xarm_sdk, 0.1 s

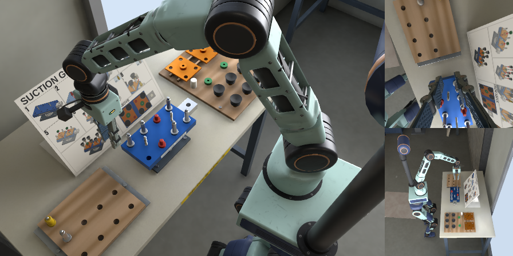R 494 149 1010, 0 0 -100, 99 -15 0, 28. Base. Camera 43 483 1794, 29 -50 -82, -86 -51 0
arm.set_servo_cartesian([494.0, 148.7, 1010.0, 180.0, -0.1, 81.4])
arm.set_gripper_position(174)
base.move(0.0, 0.0, 0.0)

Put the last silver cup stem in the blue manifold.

arm.set_servo_cartesian([493.9, 202.0, 1001.0, 180.1, -0.2, 81.4])
base.move(-0.2, 0.1, 0.0)
